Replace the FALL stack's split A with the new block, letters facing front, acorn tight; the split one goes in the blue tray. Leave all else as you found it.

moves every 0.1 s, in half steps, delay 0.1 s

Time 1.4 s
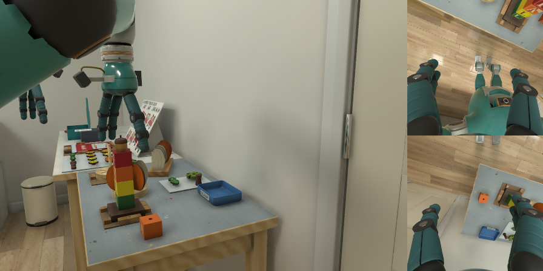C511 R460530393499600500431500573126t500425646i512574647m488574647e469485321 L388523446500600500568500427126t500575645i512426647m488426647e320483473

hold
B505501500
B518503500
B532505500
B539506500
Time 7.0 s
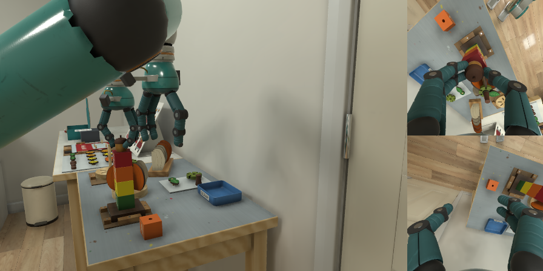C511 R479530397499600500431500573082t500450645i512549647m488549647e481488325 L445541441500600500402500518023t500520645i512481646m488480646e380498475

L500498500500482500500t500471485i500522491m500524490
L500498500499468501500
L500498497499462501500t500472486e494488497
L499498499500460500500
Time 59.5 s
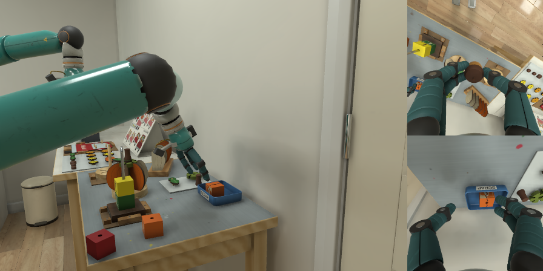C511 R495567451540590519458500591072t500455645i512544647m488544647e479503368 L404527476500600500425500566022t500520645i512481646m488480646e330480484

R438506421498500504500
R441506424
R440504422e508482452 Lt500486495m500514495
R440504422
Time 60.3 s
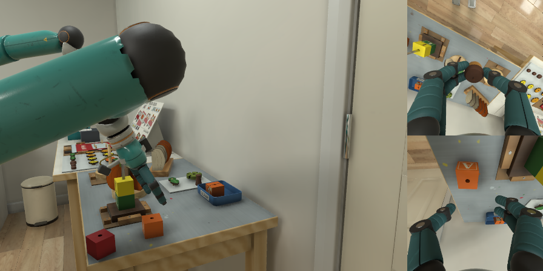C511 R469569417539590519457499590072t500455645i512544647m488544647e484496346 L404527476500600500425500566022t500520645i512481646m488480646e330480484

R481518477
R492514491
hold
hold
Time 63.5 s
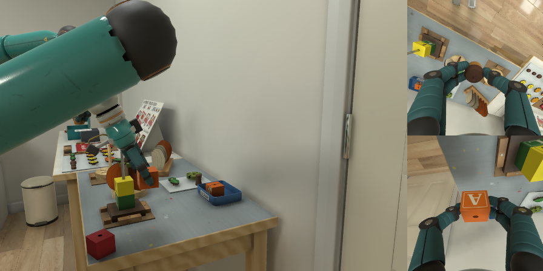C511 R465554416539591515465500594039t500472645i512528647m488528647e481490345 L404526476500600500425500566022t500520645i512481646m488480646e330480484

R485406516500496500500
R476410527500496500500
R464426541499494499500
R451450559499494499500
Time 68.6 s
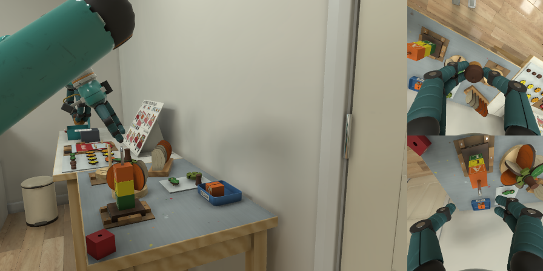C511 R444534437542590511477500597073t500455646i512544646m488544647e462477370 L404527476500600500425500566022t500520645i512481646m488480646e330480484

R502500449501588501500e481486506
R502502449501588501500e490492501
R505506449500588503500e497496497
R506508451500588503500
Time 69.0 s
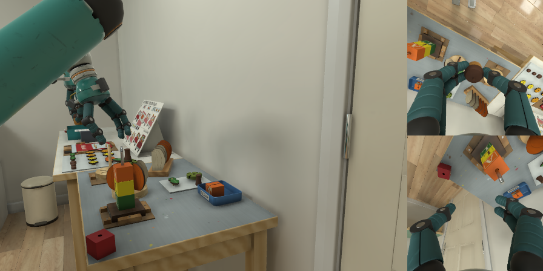C511 R445534425539590483540499591073t500455646i512544646m488544647e458473371 L404527476499600500425500566022t500520645i512481646m488480646e330480484

R505512452500588500500
R506520451500590500500
R506532454501588501500e524504470
R506542454501588501500e529506463
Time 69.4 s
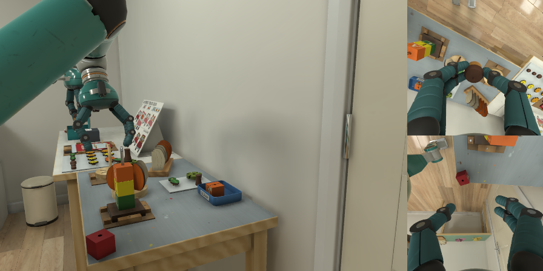C511 R445538413517591461592500540073t500455646i512544646m488544647e462474366 L404527476500600500425500566022t500520645i512481646m488480646e330480484

R505554455500588500500e546524458
R506566456500588500500e557542453
R506574456501590501500e562552440
R506576456501586501500
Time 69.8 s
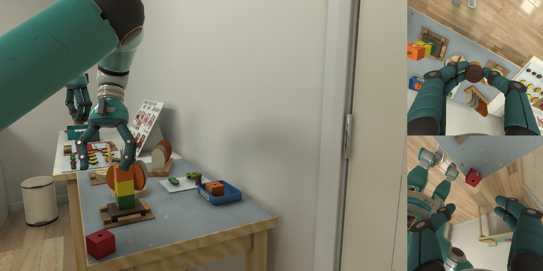C511 R445548404493591458598500483073t500455646i512544646m488544647e470479359 L404527476500600500425500566022t500520645i512481646m488480646e330480484

R504578466500566500500
R501578477500546500500
R502566490500524500500
R503546497
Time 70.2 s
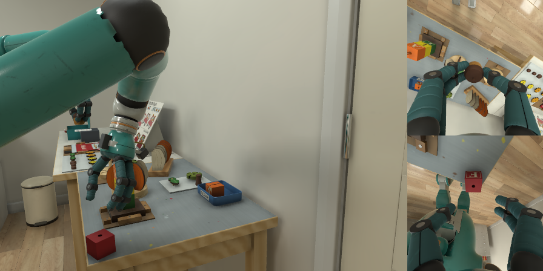C511 R446567396472590468576500435073t500455646i512544646m488544647e480489348 L404527476500600500425500566022t500520645i512481646m488480646e330480484

R500524500
R500506500501500499500
R500500500
hold
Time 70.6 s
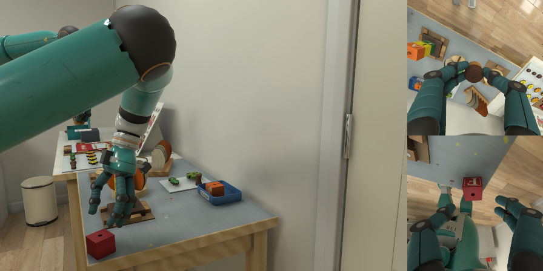C511 R446571396472591468575500434073t500455646i512544646m488544647e480490348 L404527476500600500425500566022t500520645i512481646m488480646e330480484

hold
R494518497t500505500i500495500m500495500
R492538494
R490554492t500505500i500495500
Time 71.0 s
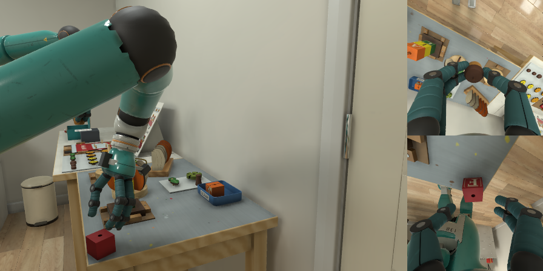C511 R445575396472591468575500434067t500458646i512541646m488541647e481492349 L404527476500600500425500566022t500520645i512481646m488480646e330480484

R492558494t500505500i500495500m500495500e503518519
R496550498t500505500i500495500m500495500
R499536501t500505500i500495500m500495500
R500520500t500505500i500495500m500495500
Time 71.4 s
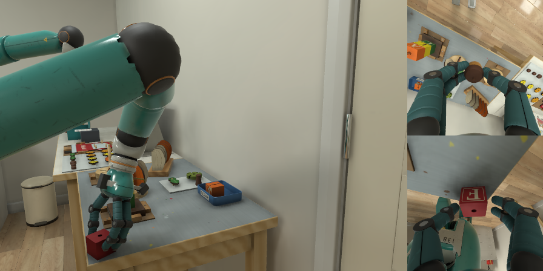C511 R444585395472591468575500434057t500463646i512537646m488537647e482495352 L404527476500600500425500566022t500520645i512481646m488480646e330480484

Rt500505500i500495500m500495500
R500500500t500505500i500495500m500495500
Rt500505500i500495500m500494500
Rt500505500i500495500m500494500
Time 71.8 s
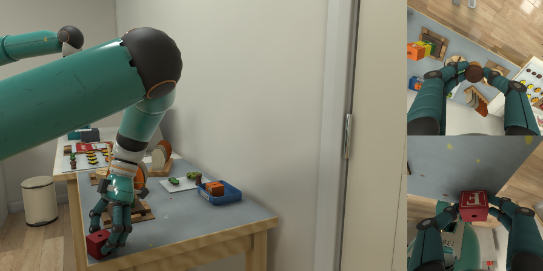C511 R444586395472591468575500434046t500468646i512531647m488531647e482496353 L404527476500600500425500566022t500520645i512481646m488480646e330480484

Rt500505500i500495500m500494500
Rt500501500i500499500m500499500
Rt500505498i500497499m500496498
Rt500510497i500494498m500493498
Rt500513496i500491498m500490497
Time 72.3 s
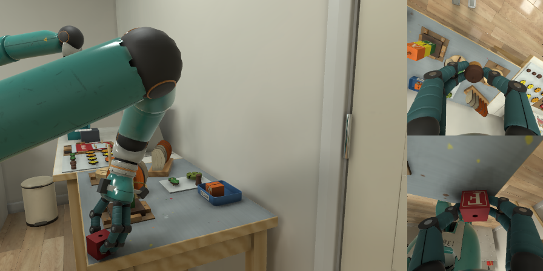C511 R444586395472591468575500434041t500471646i512529647m488528647e482496353 L404527476500600500425500566022t500520645i512481646m488480646e330480484

R500496500
R500476500t500512497i500491498m500490498
R500450500
R500424503500496500500
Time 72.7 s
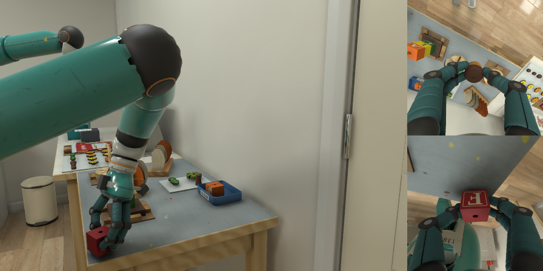C511 R444583395472591468575500434039t500472645i512528646m488528646e482495352 L404527476500600500425500566022t500520645i512481646m488480646e330480484

R498406507500486500500
R498400518500464500500e475460514
R497400530497444500500e466458540
R496404537497430500500e461462552
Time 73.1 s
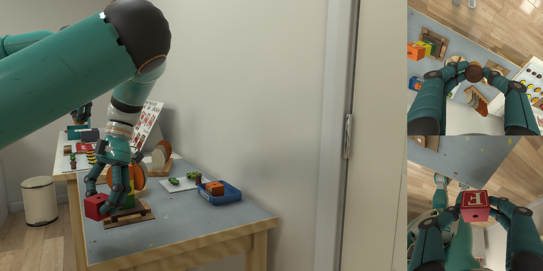C511 R444560399481591463589500454039t500472645i512528646m488528647e477485353 L404526476500600500425500566022t500520645i512481646m488480646e330480484

R495410539497424500500
R497412538499424499500
R496416537500424500500
R495430539500424500500
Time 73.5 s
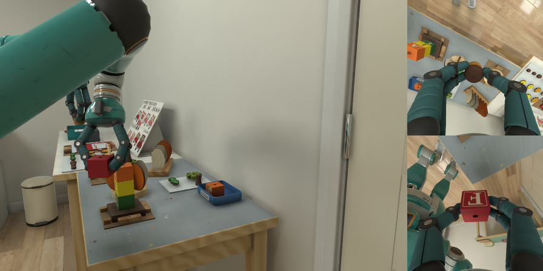C511 R444543406501591458600500502039t500472645i512528646m488528647e470480361 L404527476499600500425499566022t500520645i512481646m488480646e330480484

R497446541499424499500e466482537
R497460541499426499500e469486531
R495470542499424499500e475492526
R497478544499424499500e482498522
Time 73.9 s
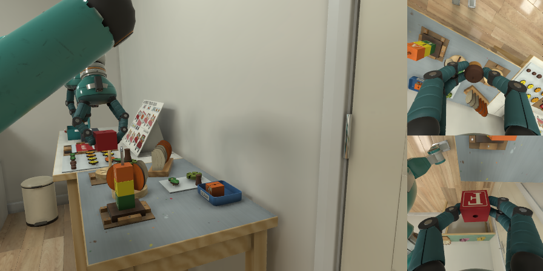C511 R444532416526591467579500562039t500472645i512528646m488528647e462477370 L404527476499600500425499566022t500520645i512481646m488480646e330480484

R499484544500424500500e488500516
R501492545500424500500
R498496545500424500500
R498498545499424499500
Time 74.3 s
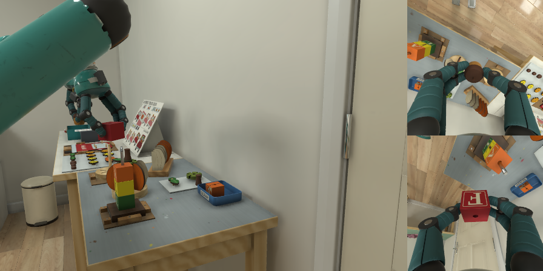C511 R444529427540591486533500595039t500472645i512528646m488528647e461477372 L404527476500600500425500566022t500520645i512481646m488480646e330480484

R501498545499424499500
R501500545500424500500e513508494
R501500545500426500500
R501504537500438500500
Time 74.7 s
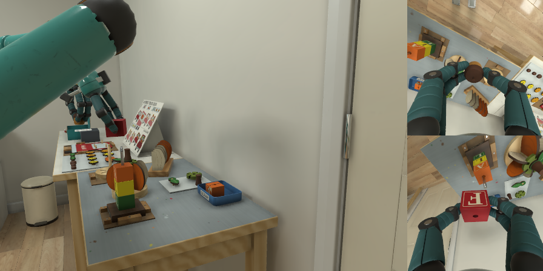C511 R444529437541591510476500597039t500472645i512528646m488528647e464480372 L404526476500600500425500566022t500520645i512481646m488480646e330480484

R502508528500452500500
R502506517500472500500
hold
hold
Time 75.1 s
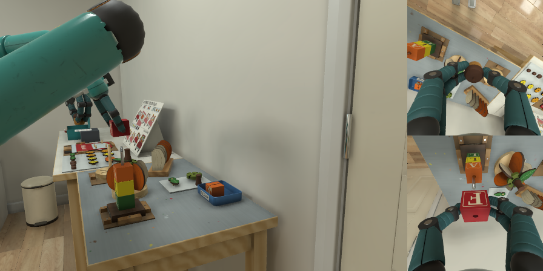C511 R444530441538591519455500589039t500472645i512528646m488528647e466482371 L404527476500600500425500566022t500520645i512481646m488480646e330480484

hold
hold
R501516499500500503500
R503532497
R503536497500500503500
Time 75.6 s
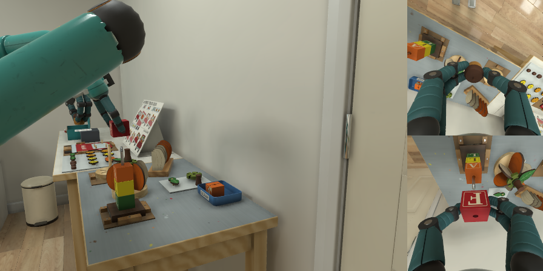C511 R444532441537591519455500589039t500472645i512528646m488528647e467483371 L404527476500600500425500566022t500520645i512481646m488480646e330480484

R501530499500500503500
R500522500
R500516500
R500510500
